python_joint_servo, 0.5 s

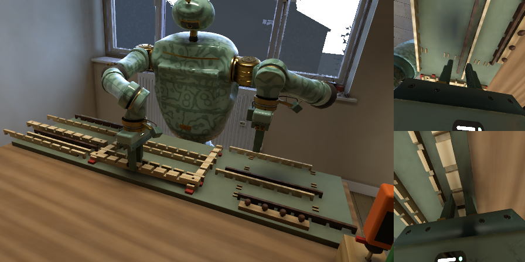R joints 99 -5 -83 48 -135 110 -72, 621 31 818, 0 1 -100, 100 -1 0, 21. L joints 89 69 -60 112 139 -133 0, 479 365 905, 0 0 -100, 100 0 0, 30. Torso joints 186. Base. Camera 1196 416 1231, -87 -30 -39, -36 93 8
right.servo_j([1.724, -0.089, -1.453, 0.844, -2.357, 1.914, -1.257])
right.gripper.move(0.021)
left.servo_j([1.554, 1.213, -1.049, 1.954, 2.425, -2.324, 0.001])
left.gripper.move(0.030)
torso.move(0.186)
base.move(0.000, 0.000, 0.000)

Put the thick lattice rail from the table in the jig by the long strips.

right.servo_j([1.707, -0.104, -1.465, 0.818, -2.361, 1.896, -1.258])
right.gripper.move(0.000)
left.servo_j([1.555, 1.211, -1.049, 1.952, 2.426, -2.326, 0.002])
